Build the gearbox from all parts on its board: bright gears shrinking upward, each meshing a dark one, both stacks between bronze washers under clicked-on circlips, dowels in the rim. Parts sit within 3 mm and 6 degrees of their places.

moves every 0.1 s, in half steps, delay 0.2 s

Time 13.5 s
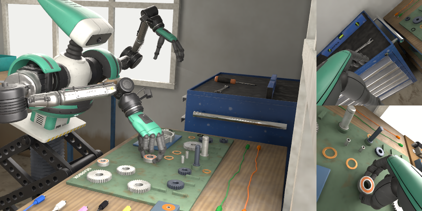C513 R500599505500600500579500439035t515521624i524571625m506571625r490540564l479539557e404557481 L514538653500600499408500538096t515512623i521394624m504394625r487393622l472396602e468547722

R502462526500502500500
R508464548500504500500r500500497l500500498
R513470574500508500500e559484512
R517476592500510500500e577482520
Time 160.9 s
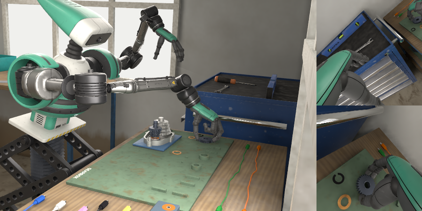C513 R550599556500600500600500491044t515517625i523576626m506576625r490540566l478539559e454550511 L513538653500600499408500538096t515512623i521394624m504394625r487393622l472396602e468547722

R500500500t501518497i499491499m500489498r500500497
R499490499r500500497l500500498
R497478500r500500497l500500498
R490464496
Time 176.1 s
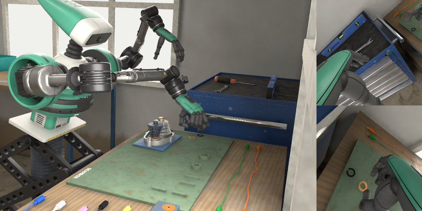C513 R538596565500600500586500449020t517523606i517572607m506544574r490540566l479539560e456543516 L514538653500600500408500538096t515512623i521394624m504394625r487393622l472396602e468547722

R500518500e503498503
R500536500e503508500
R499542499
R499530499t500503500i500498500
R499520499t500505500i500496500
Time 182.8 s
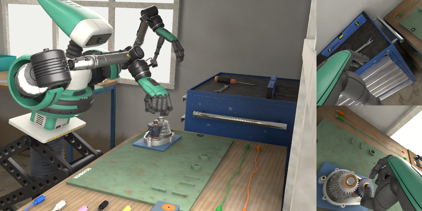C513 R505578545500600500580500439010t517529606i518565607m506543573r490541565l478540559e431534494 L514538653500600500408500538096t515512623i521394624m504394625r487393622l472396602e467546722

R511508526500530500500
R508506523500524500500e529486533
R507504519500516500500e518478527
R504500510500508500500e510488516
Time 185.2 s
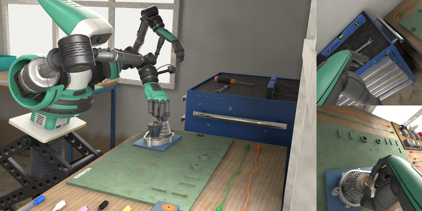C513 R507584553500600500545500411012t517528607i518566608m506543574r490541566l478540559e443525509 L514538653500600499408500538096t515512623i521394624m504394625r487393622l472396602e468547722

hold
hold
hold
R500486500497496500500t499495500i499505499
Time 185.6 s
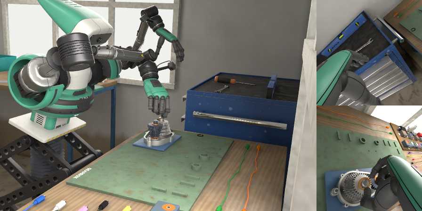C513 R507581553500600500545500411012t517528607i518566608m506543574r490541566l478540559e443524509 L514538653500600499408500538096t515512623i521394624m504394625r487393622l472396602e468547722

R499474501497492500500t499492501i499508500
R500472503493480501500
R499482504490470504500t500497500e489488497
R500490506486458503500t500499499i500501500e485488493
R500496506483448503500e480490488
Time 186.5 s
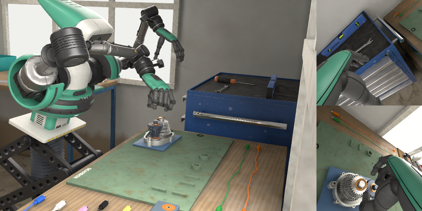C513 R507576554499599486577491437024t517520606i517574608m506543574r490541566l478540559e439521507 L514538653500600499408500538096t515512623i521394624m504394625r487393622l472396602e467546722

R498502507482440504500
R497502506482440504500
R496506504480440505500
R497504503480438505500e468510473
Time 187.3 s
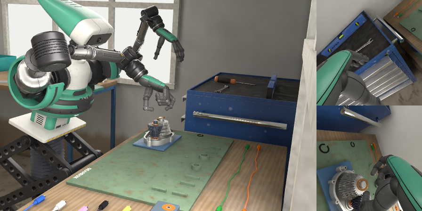C513 R507577555515592464597492521024t517520606i517574608m506543574r490541566l478540559e428524497 L514538653500600499408500538096t515512623i521394624m504394625r487393622l472396602e468547722

R497502503489462503500e483508488
R499502501493474501500
R499502501496486501500
hold
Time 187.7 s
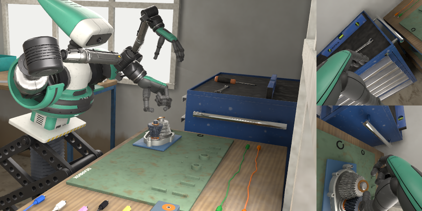C513 R507578556526588460585499553024t517520606i517574608m506543574r490541566l478540559e424527493 L514538653500600499408500538096t515512623i521394624m504394625r487393622l472396602e468547722

hold
R503510494499498499500
R507520490499496499500
R507524487499496499500
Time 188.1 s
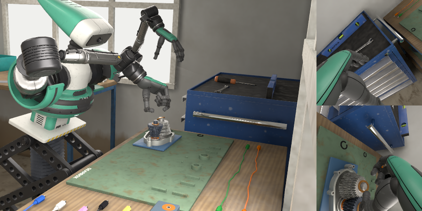C513 R507578556528587460581500558024t517520606i517574608m506543574r490541566l478540559e423527493 L514538653500600499408500538096t515512623i521394624m504394625r487393622l472396602e467546722

R506520489
R504516493
R504512496t500503500i500497500
R503508497t500505500i500495500
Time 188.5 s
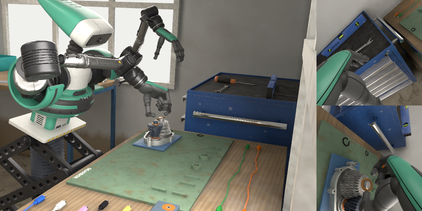C513 R508582554530587460580500560024t517520606i517574608m506543574r490541566l478540559e423529492 L514538653500600500408500538096t515512623i521394624m504394625r487393622l472396602e468546722

Ri500495500
Ri501495500
R500500500t501502500i501495500
Ri501495500
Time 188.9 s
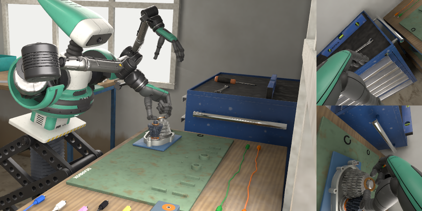C513 R509584553530587460580500560017t517524606i517570608m506543574r490541566l478540559e423530491 L514538653500600499408500538096t515512623i521394624m504394625r487393622l472396602e467546722

Rt500501500i500499500
Rt500500499i500498499
Rt500502499i500497498m500500497r500500497l501500498
hold
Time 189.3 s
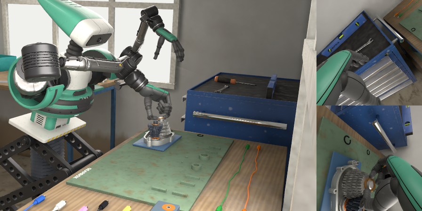C513 R509584553530587460580500560014t517525607i518566608m506543574r490541566l478540559e424530491 L514538653500600499408500538096t515512623i521394624m504394625r487393622l472396602e467546722

Rt500504499i501495499m500500497r500500497l501500497
R500498497504500501500m500500497r500500497
R501496499510500507500m500500497l500500498
R501494499515500510500m500500497r500500497l500500498
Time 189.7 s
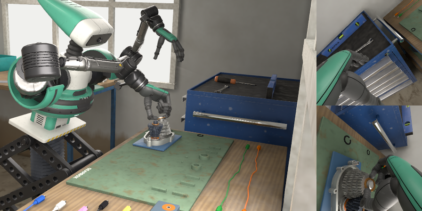C513 R509584553530587460580500560014t517526607i517566608m506543571r490540563l479540557e424530491 L514538653500600499408500538096t515512623i521394624m504394625r487393622l472396602e467546722

R501492499520500514500e493504496
R501494499521500516500m500500497r500501498l500501498e490504493
R503496497522500517500
R503498497522500517500
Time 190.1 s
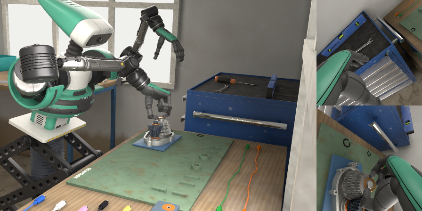C513 R509584553524592469580500560013t517526607i518565608m507544567r490540560l479540554e422532490 L514538653500600499408500538096t515512623i521394624m504394625r487393622l472396602e468547722

R503496497522500517500m500501499r500501499l500501499
R501496499521500516500
R501498499521500516500
R501498499520500514500
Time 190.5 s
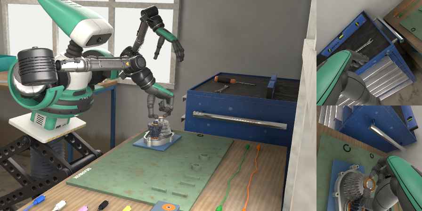C513 R509583553512598484580500560013t518526607i518565608m507544565r490541558l478541553e422534489 L514538653500600499408500538096t515512623i521394624m504394625r487393622l472396602e468546722

R500500497518500513500
R500498497513500507500
R500498500507500504500
hold
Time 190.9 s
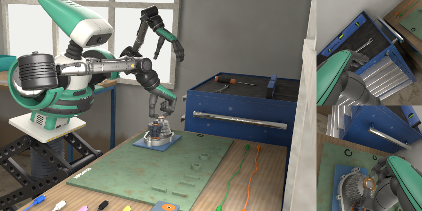C513 R509583554502600497580500560013t517527607i518565608m506544565r490542558l478541552e422537488 L514538653500600499408500538096t515512623i521394624m504394625r487393622l472396602e467546722

R500500500
hold
R499502499
R497502500501500501500
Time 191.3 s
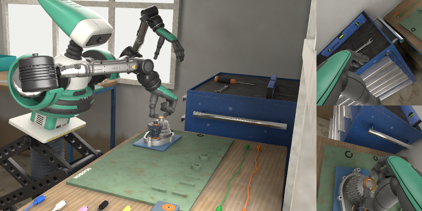C513 R509583554500600501580500560013t517527607i518565608m506544565r490542558l478541552e422538488 L514538653500600499408500538096t515512623i521394624m504394625r487393622l472396602e467546722

R497502500e497494500
R500502500503500503500
R500502500503500503500
R500504500504500504500
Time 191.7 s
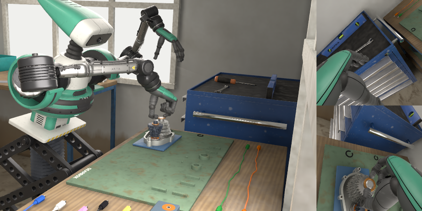C513 R508583554499600501580500560013t517527607i518565608m506544565r490542558l478541552e422538488 L514538653500600499408500538096t515512623i521394624m504394625r487393622l472396602e468547722

R500506500
R500510500
R500510500503500500500
hold
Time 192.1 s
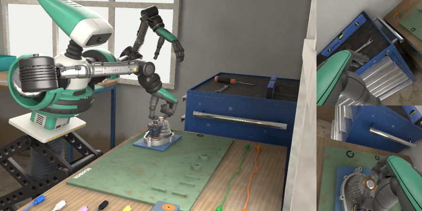C513 R508585554497600503580500560013t517527607i518565608m506544565r490542558l478541552e422538488 L514538653500600499408500538096t515512623i521394624m504394625r487393622l472396602e468547722

R500500500500500500500
hold
hold
R499498501497500497500t499501499i500497499
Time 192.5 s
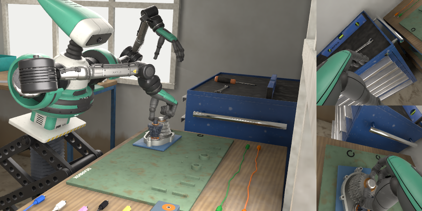C513 R508586554497600504580500560013t517527607i518565608m506544565r490542558l478541552e422539488 L514538653500600499408500538096t515512623i521394624m504394625r487393622l472396602e468547722

R499498501494500494500t500501500i500499500
Rt500499500i500501500
R500500500t500498500i500502500
Rt500497500i500503500
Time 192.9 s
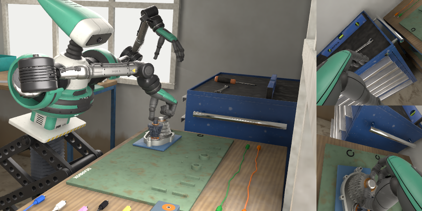C513 R508586554499600502580500560013t517527607i517566609m506544565r490542558l478541552e422538488 L514538653500600499408500538096t515512623i521394624m504394625r487393622l472396602e468547722

Rt500497500i500503500
Rt499497499i499505499m500499504r500500502l500500502
Rm500500506l501498505
Rm500500506r500499506
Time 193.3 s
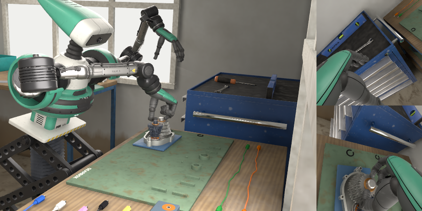C513 R508586554499600502580500560018t517523607i517569609m506544565r490542558l478541553e422538488 L514538653500600500408500538096t515512623i521394624m504394625r487393622l472396602e468547722

R499490501t500499500i500501500m500500505l500500503
R499474501i500501500r500499504l500500502
R501464507500504500500m500500502
R504470516500512500500r500500502
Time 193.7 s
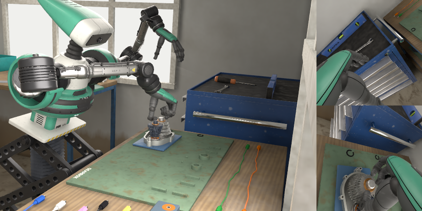C513 R508585554499600502580500560022t516521606i517572608m506544572r490541564l478540558e422538488 L514538653500600500408500538096t515512623i521394624m504394625r487393622l472396602e468547722

R507486527499524501500m500500501r500500501l500499501
R511502537499536501500e522464523
R512514544499548501500e529458530
R513522548499556499500e537456539
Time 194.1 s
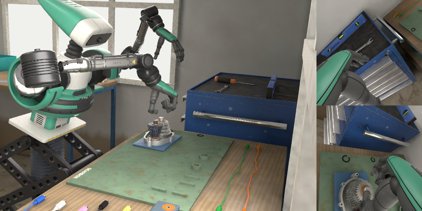C513 R509580558499600501586500551022t517521606i517573608m506544574r490540566l478539559e424535490 L514538653500600500408500538096t515512623i521394624m504394625r487393622l472396602e468547722

R512528550499562499500e547458549
R513530548500566500500e558464560
R513532546500566500500e562470568
R515532547500566500500e566476578
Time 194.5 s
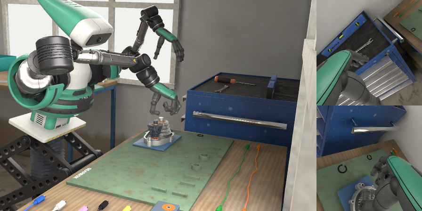C513 R513586568499600501600501507022t517521606i517573608m506544574r490540566l478539559e434524501 L513538653500600500408500538096t515512623i521394624m504394625r487393622l472396602e467546722

R513534548499562501500e568484585
R512534550499558501500e565494587
R512528544499546499500
R509524536499534499500
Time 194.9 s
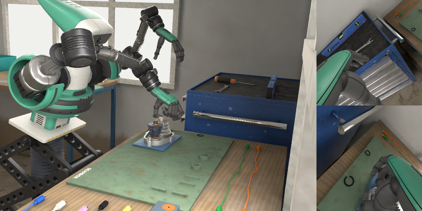C513 R515591577499600500595501469022t517521606i517573608m506544574r490540566l478539559e444521513 L514538653500600500408500538096t515512623i521394624m504394625r487393622l472396602e467546722

R507514524500520500500
hold
R500500503500502500500
hold
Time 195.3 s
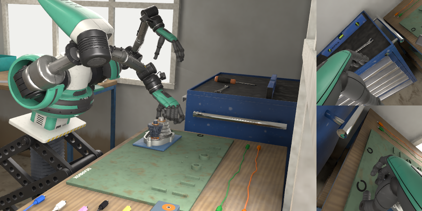C513 R517596584500600500586500449022t517521606i517573608m506544574r490540566l478539559e453522525 L514538653500600500408500538096t515512623i521394624m504394625r487393622l472396602e467546722

hold
R501518501
R503536500
R501542501
R500532500t500503500i500497500
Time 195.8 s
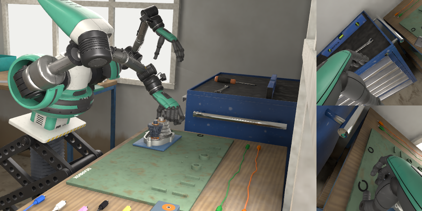C513 R517598584500600500586500449022t517521606i517573608m506544574r490540566l478539559e454523526 L513538653500600499408500538096t515512623i521394624m504394625r487393622l472396602e467546722

R500520500t501505500i501495500
R499512499i501495500
Ri500495500
Ri500495500
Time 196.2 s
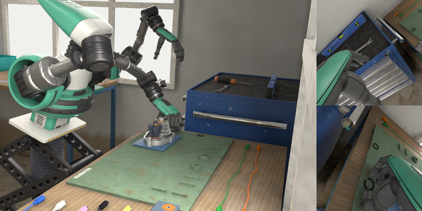C513 R518604583500600500586500449017t517524606i517570607m506544574r490540566l478539559e456526527 L514538653500600499408500538096t515512623i521394624m504394625r487393622l472396602e467546722

R499504501t500502500i500496501
Rt500503500i500496501
Rt499500500i500500501
Rt500502499i501498499m500500498r500500498l501500499
R499504501t500503499i500497499m500500497r500500497l501501497e500494506
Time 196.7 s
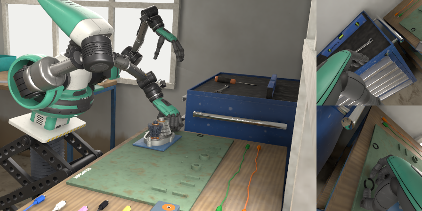C513 R518604583501600500586499449013t517526607i517565607m507544574r490540566l478539559e456526526 L513538653500600500408500538096t515512623i521394624m504394625r487393622l472396602e467546722

R499496501t500504499i500496499m500500497
R499486501m500500497r500500497l501500497
R499478499t500503499m500500497r500500497l500500498
R499470496t500502499i500497499m500500497r500500497l500500498
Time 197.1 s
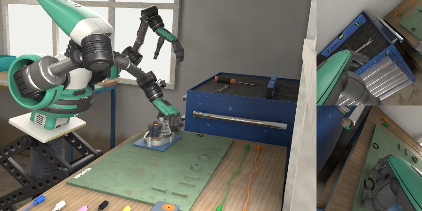C513 R518604584500600500586500449013t517527607i517566608m507544571r490540563l479540557e456525527 L514538653500600499408500538096t515512623i521394624m504394625r487393622l472396602e468547722

R496458487r499501498l500501499
R493446476
R488434453r500501500
R480430433e446470444
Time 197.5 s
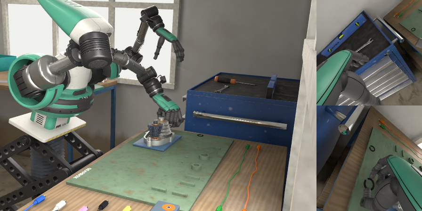C513 R517598583500600500586500449013t517527607i517566608m507544568r490541560l479540554e454523525 L514538653500600499408500538096t515512623i521394624m504394625r487393622l472396602e468547722

R476434415e433474434
R473444409e428482431
R473458409
R476472415
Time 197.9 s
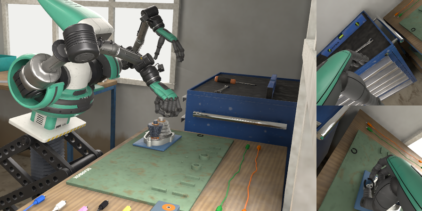C513 R514584570500600500586500449013t517527607i517566608m507544568r490541560l479540554e443518514 L514538653500600499408500538096t515512623i521394624m504394625r487393622l472396602e468547722

R481488432
R488500453
R495502477
R497502494
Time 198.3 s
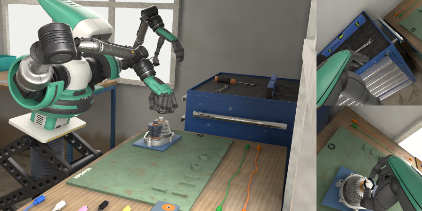C513 R509578553500600500586500449013t517527607i517566608m507544568r490541560l479540554e431518502 L514538653500600499408500538096t515512623i521394624m504394625r487393622l472396602e468547722

hold
hold
R501500507487500507500
R504502516473500515500e541472552
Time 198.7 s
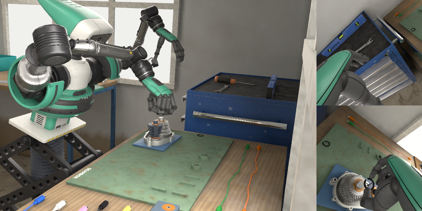C513 R508579550500600500586500449013t517527607i517566608m507544568r490541560l479540554e429519500 L514538653500600499408500538096t515512623i521394624m504394625r487393622l472396602e467546722

R507504521466500519500e551468567
R508506520466500519500
R505508514467500521500
R503508509470500518500
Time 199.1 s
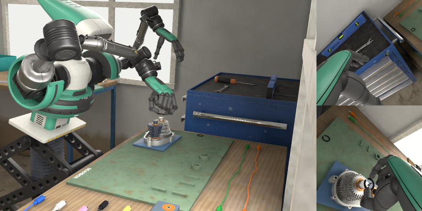C513 R508579552491599486586500449013t517527607i517566608m507544568r490541560l479540554e435515508 L514538653500600500408500538096t515512623i521394624m504394625r487393622l472396602e467546722

R501512504480500511500
R500516500
R497512497
R496506493501500499500
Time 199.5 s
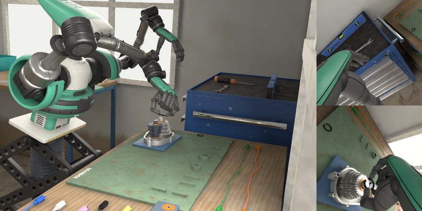C513 R509581554480592467586500449013t517527607i517566608m507544568r490541560l479540554e443514519 L514538653500600500408500538096t515512623i521394624m504394625r487393622l472396602e467546722

R496502493509500494500
R496502496516500490500
R497500497526500486500e470504457
R496500496533500482500
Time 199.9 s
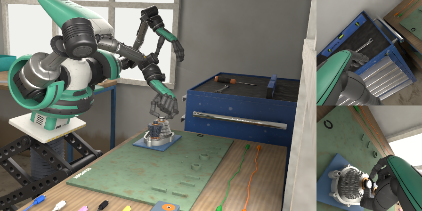C513 R508583553481593468586500449013t517527607i517565608m507544568r490541560l479540554e443514518 L514538653500600499408500538096t515512623i521394624m504394625r487393622l472396602e467546722

R496500496534500481500
R497506497531500481500t500501499
R500506500524500485500t500501500i500499500
R501504501516500490500t500499500i500501500
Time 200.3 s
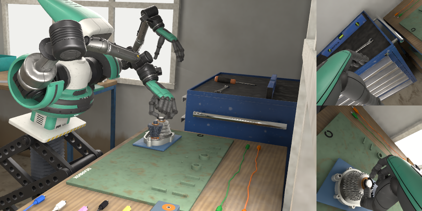C513 R508583553492599487586500449012t517527607i517565608m507544568r490541560l479540554e436517508 L514538653500600499408500538096t515512623i521394624m504394625r487393622l472396602e468547722

R500502503509500494500t500498500i500502500
Rt500497500i500503500
Rt499496500i499505500m500500503r500500502l500500502
Rm500500505r500500503
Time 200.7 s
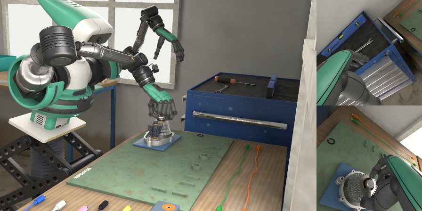C513 R509584553500600500586500449014t517526607i517566608m507544568r490541560l479540554e432520502 L514538653500600499408500538096t515512623i521394624m504394625r487393622l472396602e468547722

R500498500m500500505r500500503l500500503
R499494499
R499488499t501503500i501497500m500500502r500499503l500499503
R499490499t501505500i501495500
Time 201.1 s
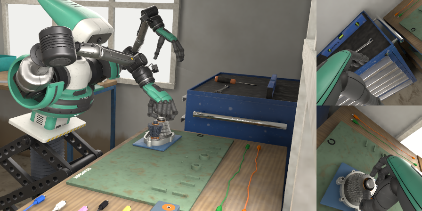C513 R509584553500600500586500449020t517522607i517571608m507544572r490541563l478540557e432520502 L514538653500600499408500538096t515512623i521394624m504394625r487393622l472396602e468547722

R499492499i501495500
R499498499t500503500i500495500
R500502500
R500510500t500502500
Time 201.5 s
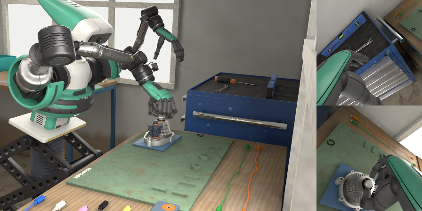C513 R508583553500600500586500449014t517526607i518567608m507544574r490540566l478539559e431520501 L514538653500600499408500538096t515512623i521394624m504394625r487393622l472396602e468547722

R500514500t500502500e501496504
R500518500e503500503
R499520501t500500499i500497499m500500499r500500499l501500499
R497526500t501501499i501496499m500500497r500500497l501500497
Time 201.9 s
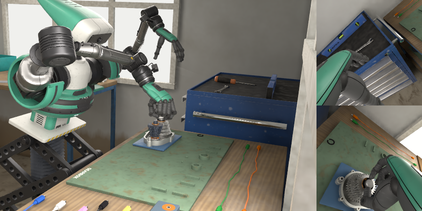C513 R509584553500600500586500449009t517529607i518564608m507544574r490540566l478539559e432520502 L514538653500600500408500538096t515512623i521394624m504394625r487393622l472396602e468547722

R497532500t501501500
R497536500m500500497r500500497l500500497
R499542499m500500497r500500497
hold
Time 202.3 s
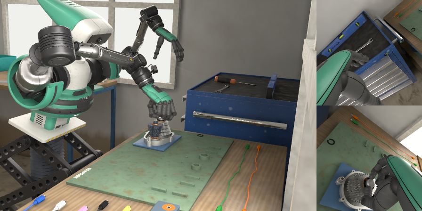C513 R509585553502600500586498449007t517530604i518562605m507544572r490540563l479539557e432520502 L513538653500600499408501538096t515512623i521394624m504394625r487393622l472396602e467546722

R500538500m500500497r499501498l500501498
R500528500
R500516500
R500502500
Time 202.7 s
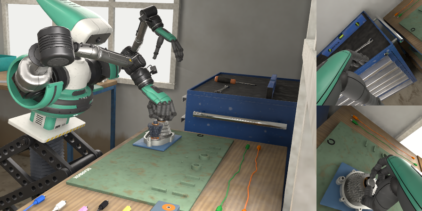C513 R509586553503600500586498449007t517531603i518563604m507544568r490540560l479540555e432521501 L513538654500600499408501538096t515512623i521394624m504394625r487393622l472396602e468547722

R500492500i500498501
R500490500t500500499i500500499
R499490501i500502498
Rt499499499i500503499
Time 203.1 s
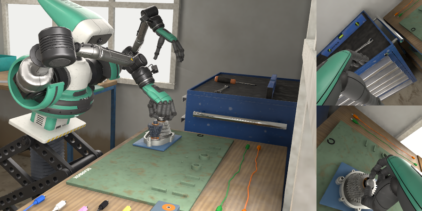C513 R509585553500600500586500449007t517530605i518562606m507544567r490541559l478541554e432521501 L514538653500600500408500538096t515512623i521394624m504394625r487393622l472396602e467546722

R500500500t500498499i500503500
R501508499t499492502i499508502m500500503r500500502l500499502e500494503
R500512500t500499503i499500503m500500508r500499507l501499506e503498503
R499508501t501503502e501500501
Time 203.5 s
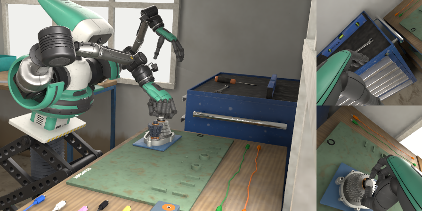C513 R508584553500600500586500449010t517529604i518564605m507544567r490541559l478541554e432520501 L513538653500600499408500538096t515512623i521394624m504394625r487393622l472396602e467546722

R499508501t501504501
Rt500499500i500500501
Rt500502499i500498499m500500499r500500499l500500499
Ri501497499m500500497r500500497l500500497
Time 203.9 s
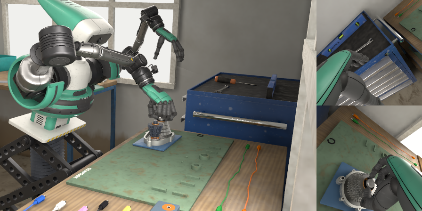C513 R509585553501600500586500449013t517527607i517566608m507544574r490540566l479539560e432520502 L513538653500600499408500538096t515512623i521394624m504394625r487393622l472396602e467546722

Rt501503499
Rm500500497r500500497l501500497
Ri500497499m500500497r500500497
Rm500500497l500500498
